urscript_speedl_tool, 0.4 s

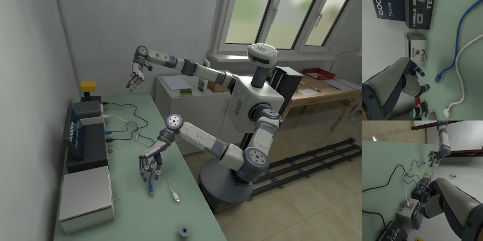R -238 469 927, -56 71 -43, 61 0 -79, 17, tips 15 24 124, 15 69 125, 7 43 74, -10 40 66, -21 40 59. L -50 576 419, 16 71 -69, 98 0 22, 15, tips 16 -26 125, 15 -68 126, 6 -44 74, -10 -40 66, -22 -39 59. Base. Camera 638, 7 58 81, 99 -11 0

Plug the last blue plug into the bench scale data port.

speedl(in_tool([0.000, 0.000, 0.000, 0.00, 0.00, 0.00]), a=5) # right
rq_move(209) # right
set_thumb([0.000, 0.000, 0.000]) # right
set_index([0.000, 0.000, 0.000]) # right
set_middle([0.000, 0.000, 0.000]) # right
set_ring([0.000, 0.000, 0.000]) # right
set_little([0.000, 0.000, 0.000]) # right
speedl(in_tool([0.003, 0.002, 0.014, -0.01, 0.01, -0.03]), a=5) # left
rq_move(216) # left
set_thumb([0.000, 0.000, 0.000]) # left
set_index([0.000, 0.000, 0.000]) # left
set_middle([0.000, 0.000, 0.000]) # left
set_ring([0.000, 0.000, 0.000]) # left
set_little([0.000, 0.000, 0.000]) # left
set_base([0.000, 0.000, 0.000])
